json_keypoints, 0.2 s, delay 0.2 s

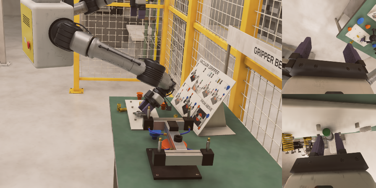R 425 -223 33, -71 -1 -70, 1 -100 0, 33. L 596 245 429, 0 0 -100, 0 -100 0, 94. Camera -401 -1733 740, 44 83 -34, 89 -45 6
{"right": {"points": [510.8, -222.8, 117.5, 425.2, -197.0, 33.1, 425.5, -250.0, 33.3]}, "left": {"points": [596.2, 245.1, 548.8, 596.2, 188.1, 428.7, 596.2, 302.1, 428.8]}}

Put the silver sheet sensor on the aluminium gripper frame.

{"right": {"points": [510.4, -222.7, 107.6, 425.0, -197.0, 23.0, 425.4, -250.0, 23.2]}, "left": {"points": [596.3, 244.9, 548.7, 596.3, 187.9, 428.7, 596.2, 301.9, 428.7]}}
